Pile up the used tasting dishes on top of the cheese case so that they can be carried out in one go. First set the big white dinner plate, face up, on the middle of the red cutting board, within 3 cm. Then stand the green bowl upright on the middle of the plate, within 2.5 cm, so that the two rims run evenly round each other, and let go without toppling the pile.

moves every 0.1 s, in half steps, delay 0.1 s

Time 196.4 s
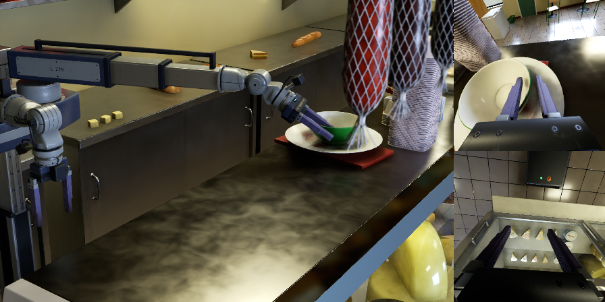C521 R398680608500600500558500581080e378617623 L573650676581552475462515409038e498617699

hold
hold
L498496500
L494486499499500494500
L486472501495500487500
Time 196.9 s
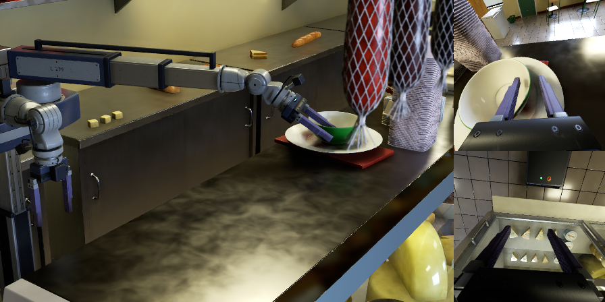C521 R398680608500600500558500581080e378617623 L573650676582551475462515409040e497617699

L478456504494500479500
L471442505493500473500
L457434510491500469500
L440432514491500469500
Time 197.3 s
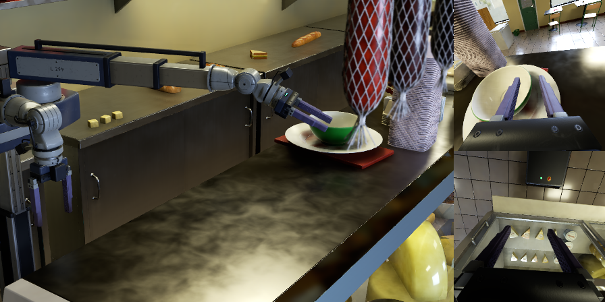C521 R398680608500600500558500581080e378617623 L569642677588539473465516408040e491617701

L424442521492500475500
L419454524494500481500
L432468522495500485500
L452478516497500492500
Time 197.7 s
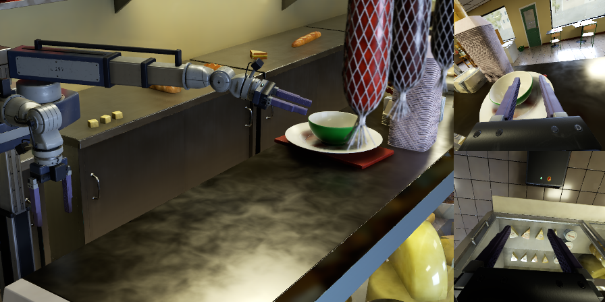C521 R398680608500600500558500581080e378617623 L553631681593522471467517407040e471617707

L475488506
hold
hold
L500498500
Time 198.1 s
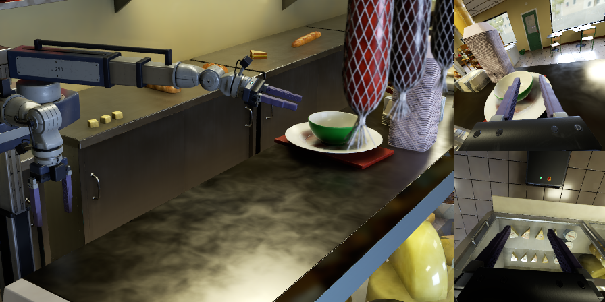C521 R398680608500600500558500581080e378617623 L550630682594520471468517407040e467617708

hold
hold
hold
hold
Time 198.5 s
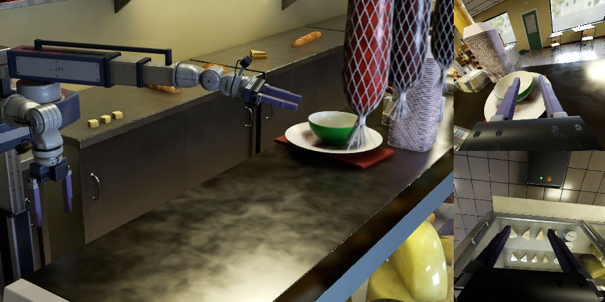C521 R398680608500600500558500581080e378617623 L550630682594520471468517407040e467617708

hold
hold
hold
hold
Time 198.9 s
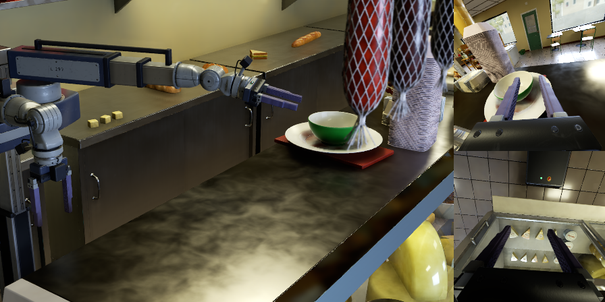C521 R398680608500600500558500581080e378617623 L550630682594520471468517407040e467617708

done
